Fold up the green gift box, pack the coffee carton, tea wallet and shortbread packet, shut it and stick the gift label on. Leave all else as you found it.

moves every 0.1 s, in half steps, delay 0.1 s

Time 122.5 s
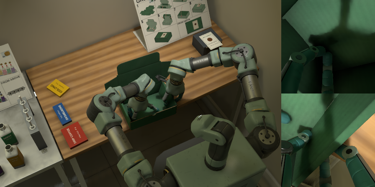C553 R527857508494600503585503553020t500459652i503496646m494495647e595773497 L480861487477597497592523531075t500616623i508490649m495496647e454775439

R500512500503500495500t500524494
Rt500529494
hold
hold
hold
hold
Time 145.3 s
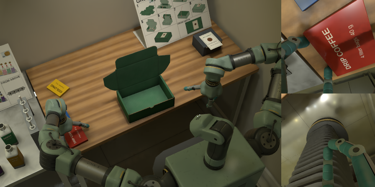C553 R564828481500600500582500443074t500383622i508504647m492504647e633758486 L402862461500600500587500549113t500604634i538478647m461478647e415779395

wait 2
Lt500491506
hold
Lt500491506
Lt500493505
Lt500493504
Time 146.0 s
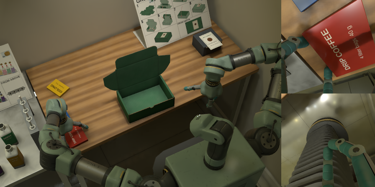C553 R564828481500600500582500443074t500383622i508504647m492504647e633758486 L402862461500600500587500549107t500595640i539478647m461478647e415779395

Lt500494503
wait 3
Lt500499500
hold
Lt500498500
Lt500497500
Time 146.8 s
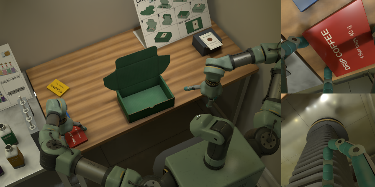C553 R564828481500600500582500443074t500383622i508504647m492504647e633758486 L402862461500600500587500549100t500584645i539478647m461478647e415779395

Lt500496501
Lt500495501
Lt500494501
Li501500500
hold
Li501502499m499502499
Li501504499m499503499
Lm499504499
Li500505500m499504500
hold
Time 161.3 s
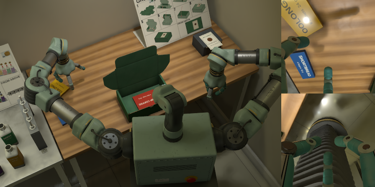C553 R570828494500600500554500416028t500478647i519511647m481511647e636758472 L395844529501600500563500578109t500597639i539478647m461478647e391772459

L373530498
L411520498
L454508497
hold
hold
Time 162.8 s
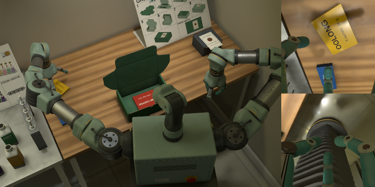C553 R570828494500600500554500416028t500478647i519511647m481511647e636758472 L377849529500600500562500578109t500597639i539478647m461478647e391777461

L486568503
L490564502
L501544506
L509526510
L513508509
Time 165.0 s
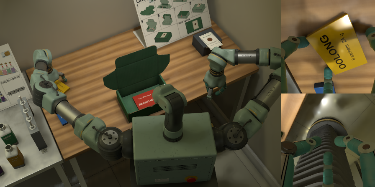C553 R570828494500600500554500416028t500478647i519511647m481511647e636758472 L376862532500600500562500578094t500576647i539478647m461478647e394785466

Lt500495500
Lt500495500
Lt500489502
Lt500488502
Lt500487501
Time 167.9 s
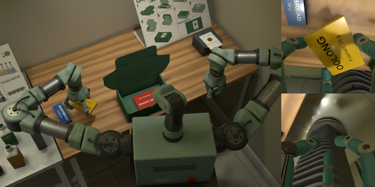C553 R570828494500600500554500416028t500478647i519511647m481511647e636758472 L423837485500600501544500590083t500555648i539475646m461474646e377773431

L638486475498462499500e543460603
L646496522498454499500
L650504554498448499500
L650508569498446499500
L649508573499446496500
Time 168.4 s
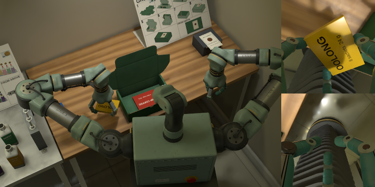C553 R570828494500600500554500416028t500478647i519511647m481511647e636758472 L452835484499600500515500599083t500555648i539475646m461474646e387766451

L649508573501446498500
L647508572501446498500e628510622
L647508572501446498500e635510608
L645508572501446498500
L620506558501456498500
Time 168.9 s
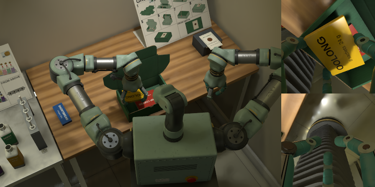C553 R570828494500600500554500416028t500478647i519511647m481511647e636758472 L486837501499600500472500596083t500555648i539475646m461474646e419767484

L573502535
L530498513502488500500
hold
L497498497
hold
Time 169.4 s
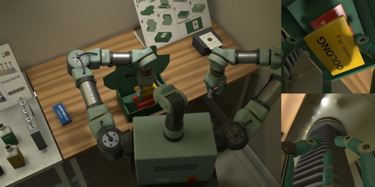C553 R570828494500600500554500416028t500478647i519511647m481511647e636758472 L496838506499600500460500592083t500555648i539475646m461474646e428768489

L498504499
L496530501500500498500
L494558501
L494574501
L494576501
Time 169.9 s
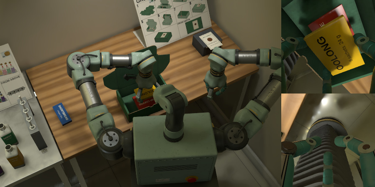C553 R570828494500600500554500416028t500478647i519511647m481511647e636758472 L495846506500600500460500592083t500555648i539475646m461474646e428774490

L496566501
L498552499
L500530498502502500500
hold
hold
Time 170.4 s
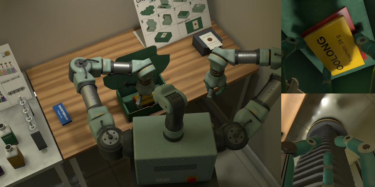C553 R570828494500600500554500416028t500478647i519511647m481511647e636758472 L495856507500600500461500592083t500555648i539475646m461474646e428781491

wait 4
L497498497
hold
hold
L498498499
hold
hold
Lt500511499i500503501m500503501
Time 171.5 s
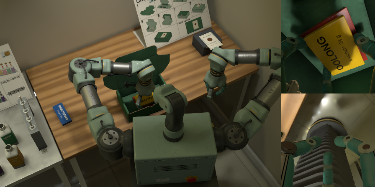C553 R570828494500600500554500416028t500478647i519511647m481511647e636758472 L494857507500600500461500592083t500555648i539475646m461474646e428781490

hold
Lt500511498m500503500
Lt500507499i500501500
Lt500502501
hold
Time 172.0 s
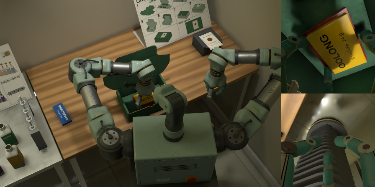C553 R570828494500600500554500416028t500478647i519511647m481511647e636758472 L494857507500600500461500592090t500569647i539478647m461478647e428781490

Lt500501501
Lt500503500
Lt500504500
Lt500504500
Lt500504500
Lt500504499
Lt500505499
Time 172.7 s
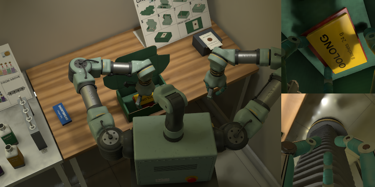C553 R570828494500600500554500416028t500478647i519511647m481511647e636758472 L494857507500600500461500592093t500575648i539478647m461478646e428781490

Lt500504499
L499482496t500504499
L499452494t500504499
L496416491500502500500
L486388487500506500500t500504499
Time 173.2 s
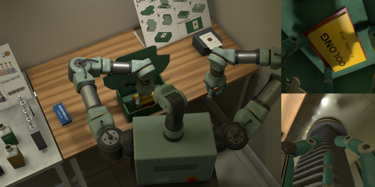C553 R570828494500600500554500416028t500478647i519511647m481511647e636758472 L494852506500600500461500592098t500582646i539478647m461478646e427777490

L458396474500518500500t500503499
L418430453500536500500
L382470435498552500500
L361500424498562500500t500499500
L354514422500564500500
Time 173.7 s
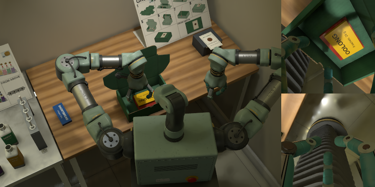C553 R570828494500600500554500416028t500478647i519511647m481511647e636758472 L483837500500600501478499598100t500585645i539478647m461478646e415767482

L353520420500566500500
L352520431500564500500
L350520446498564500500e398516359
L344520470499562502500e415520361
L342518495500558502500e434522372
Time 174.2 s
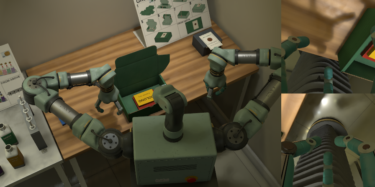C553 R570828494500600500554500416028t500478647i519511647m481511647e636758472 L451841485501600500525499597100t500584645i539478647m461478646e388769455

L340518512500556502500
L338516521500554502500
L337516523500554502500
L337516523500554502500
L339516523500554502500
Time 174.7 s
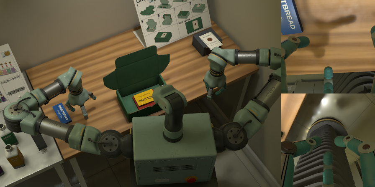C553 R570828494500600500554500416028t500478647i519511647m481511647e636758472 L413846488501600500565499576100t500584645i539478647m461478646e376777427

L339516525500554502500
L367512520500544502500
L419506513500528502500
hold
hold
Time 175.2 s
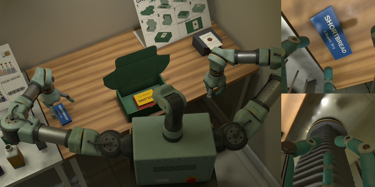C553 R570828494500600500554500416028t500478647i519511647m481511647e636758472 L385849493502600500585499553100t500584645i539478647m461478646e375779424

hold
hold
L501496498
hold
L503510497
L506536499500502502500
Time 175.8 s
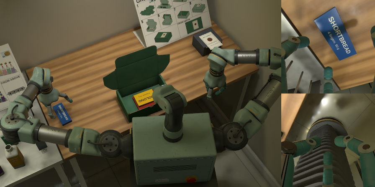C553 R570828494500600500554500416028t500478647i519511647m481511647e636758472 L385849493501600500585500552100t500584645i539478647m461478646e375779424

L508556500e500520515
L508560500e503522518
L509548502e502516516
L514530505e504506517
L516514506e504498515
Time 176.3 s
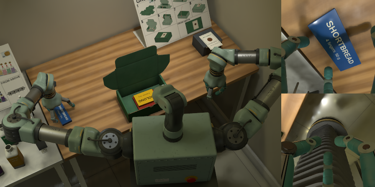C553 R570828494500600500554500416028t500478647i519511647m481511647e636758472 L386860493500600499586500551100t500584645i539478647m461478646e375782426

hold
hold
hold
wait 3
L504496499
hold
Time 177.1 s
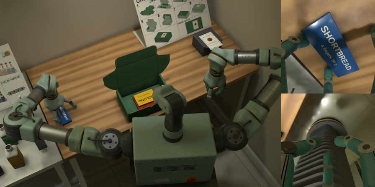C553 R570828494500600500554500416028t500478647i519511647m481511647e636758472 L388862494500600500586500551100t500584645i539478647m461478646e375782427

hold
Lt500494502
Lt500488504
Lt500488504
Lt500490503
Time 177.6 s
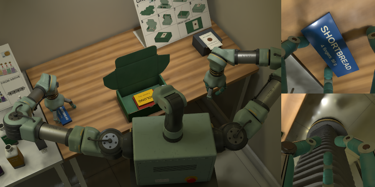C553 R570828494500600500554500416028t500478647i519511647m481511647e636758472 L388862494500600500586500551093t500574649i539478647m461478646e375782427

Lt500493501
Lt500495501
Lt500495500
Lt500495500
Lt500495500
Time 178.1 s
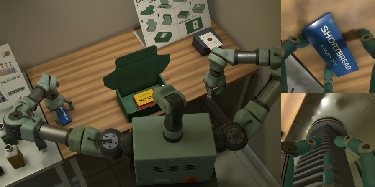C553 R570828494500600500554500416028t500478647i519511647m481511647e636758472 L388861494500600500586500551086t500564650i539478647m461478646e375782427

Lt500495500
Lt500494500
Lt500494500
Lt500495499
Lt500496499
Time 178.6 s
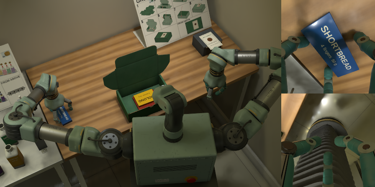C553 R570828494500600500554500416028t500478647i519511647m481511647e636758472 L388861494500600500586500551082t500557650i539478647m461478646e375782427

Lt500487500
Lt500487500
Lt500487499
Lt500487498
Lt500487498
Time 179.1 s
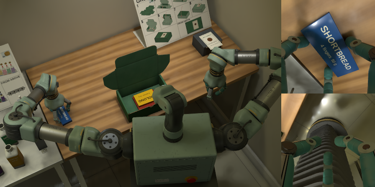C553 R570828494500600500554500416028t500478647i519511647m481511647e636758472 L388861494500600500586500551071t500541649i539477647m461478646e375782427

Lt500487497i500501500
Lt500487497
Lt500487496
Lt500487496
Lt500487496
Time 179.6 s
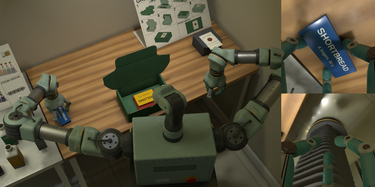C553 R570828494500600500554500416028t500478647i519511647m481511647e636758472 L388861494500600500586500551070t500535648i539474647m461474646e375782427

hold
hold
L503462497
L510430498502498500500
L541410491502488500500
L577414484500476500500
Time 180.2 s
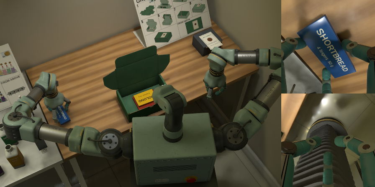C553 R570828494500600500554500416028t500478647i519511647m481511647e636758472 L389855494500600500586500552070t500534647i539473647m461473646e375781425

L614428479500464500500
L634442476498456500500
L644452473498452500500
L645454471500452500500
L647456470500452500500e524466570
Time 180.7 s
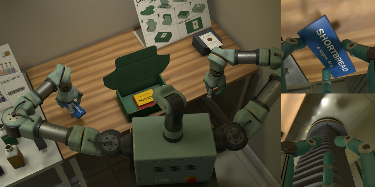C553 R570828494500600500554500416028t500478647i519511647m481511647e636758472 L414842490499600500568500574070t500534647i539473647m461473646e377777431

L647456470500452498500e534462584
L648456474500450498500e544460598
L648460480500448498500e558464611
L647474503500446498500e574472628
L646490529500442498500
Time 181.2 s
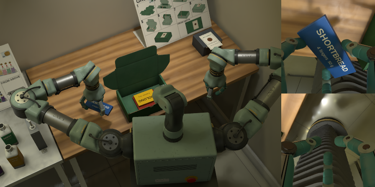C553 R570828494500600500554500416028t500478647i519511647m481511647e636758472 L445833484499600501537500593070t500534647i539473647m461473646e387769452

L642504552500438498500
L637512568500436498500
L633516575501436498500
L632518578501438498500
L629518576502438500500
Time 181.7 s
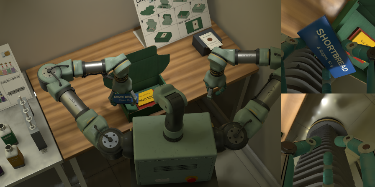C553 R570828494500600500554500416028t500478647i519511647m481511647e636758472 L475835497499600500492500600070t500534647i539473647m461473646e411770479

L624518571502440500500
L587512550502458500500
L546504525501478498500
hold
hold
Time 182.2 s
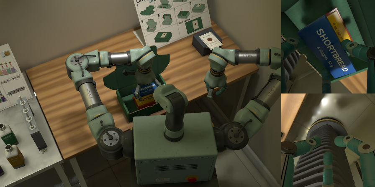C553 R570828494500600500554500416028t500478647i519511647m481511647e636758472 L495838509499600500461500592070t500534647i539473647m461473647e427774490

hold
hold
hold
hold
L495500497
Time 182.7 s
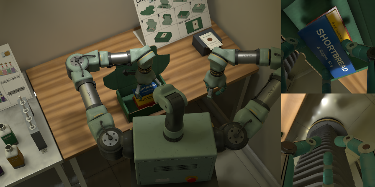C553 R570828494500600500554500416028t500478647i519511647m481511647e636758472 L495838509500600500461500592070t500534647i539473647m461473647e427774489

hold
hold
hold
hold
L500524498
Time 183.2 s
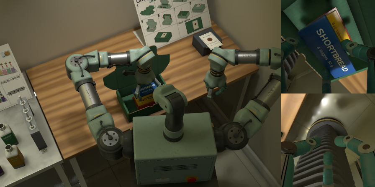C553 R570828494500600500554500416028t500478647i519511647m481511647e636758472 L494838509500600500461500592070t500534647i539473647m461473647e427774489

L500548498
L500564498
L500558500
L500550498
L500540498
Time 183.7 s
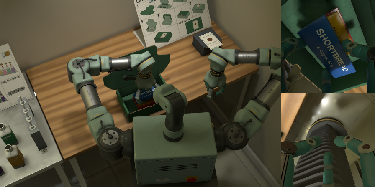C553 R570828494500600500554500416028t500478647i519511647m481511647e636758472 L494850509500600500461500592070t500534647i539473647m461473647e427781490

L499526496
hold
hold
hold
hold
Lt500511501i499507499m501507500
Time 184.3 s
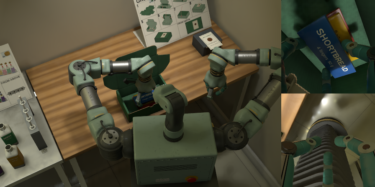C553 R570828494500600500554500416028t500478647i519511647m481511647e636758472 L494853509500600500461500592070t500534647i539473647m461473646e427784490

Lt500510501i498508499m503508500
Lt500510501i497508499m503509500
Lt500510500i498506500m502506500
Lt500511500i500500501m500503500
Lt500510500i502497501m498498500
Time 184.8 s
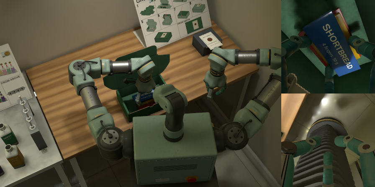C553 R570828494500600500554500416028t500478647i519511647m481511647e636758472 L494853509500600500461500592072t500550648i537482646m463482647e427784490

Lt500508499i502496500m498496500
Lt500504499m498496500
Lt500501499m499497500
hold
L500498498
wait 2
R498496500500488500500 L501468496
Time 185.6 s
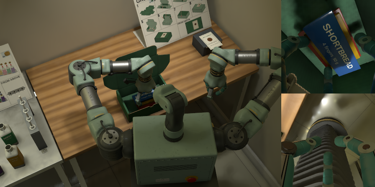C553 R570828494500600500554500416028t500478647i519511647m481511647e636758472 L494853509500600500461500592083t500558647i539478646m461478647e427784490

R498494500500476500500 L500434494
R499494502500466500500 L498396490500504500500
R499494502500462500500 L490378484500514500500
R499494502500462500500 L474372472500534500500
R497492505500462500500 L458378459500554500500
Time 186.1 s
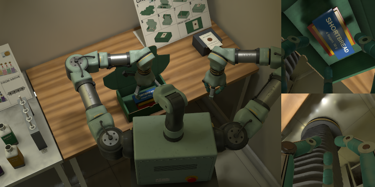C553 R570828494500600499569500428028t500478647i519511647m481511647e636757472 L494836507500600500465500594083t500558647i539478646m461478647e426774489

R497492503502462500500 L444398452500570500500
R497494503502462500500 L436422451500578500500
R497494503500462500500 L432450453499580502500
R499494504500462500500 L431470458499580502500
R499494504500462500500 L430494460499580502500
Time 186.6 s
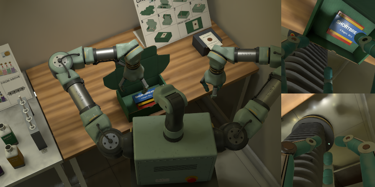C553 R570827496500600500588500453028t500478647i519511647m481511647e635756472 L480818497500600501523500597083t500558647i539478646m461478647e413758477

R499494504500464500500 L430512462500580500500
R499494504500464500500 L430536462500580500500
R499494504500464500500 L433550464500576500500
R499496502500474500500 L454542473498554500500
L476522486
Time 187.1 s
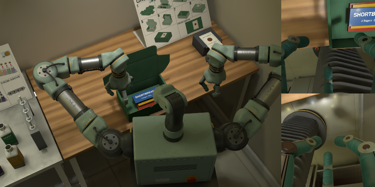C553 R570826497500600500597500477028t500478647i519511647m481511647e634755473 L466825490500600500571500571083t500558647i539478646m461478647e400762467

L495504495500510500500
hold
L501498498
hold
B499498504
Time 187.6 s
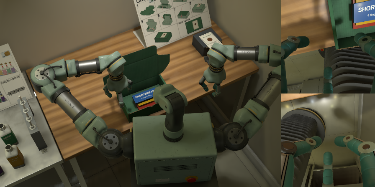C553 R570826497500600500598500479028t500478647i519511647m481511647e634755473 L465826490500600500574500568083t500558647i539478646m461478647e399762466

B496493516
B492485533
B488478548
R507496494 B486473559
B485470565
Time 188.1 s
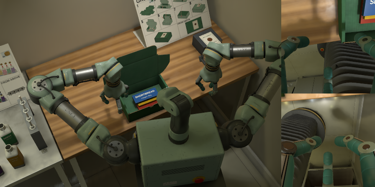C553 R565826499500600500599500490028t500478647i519511647m481511647e633755480 L462826480500600500566500575083t500558647i539478646m461478647e399762452

B484469567
B485471563
B488476554
B491482541
B494489525
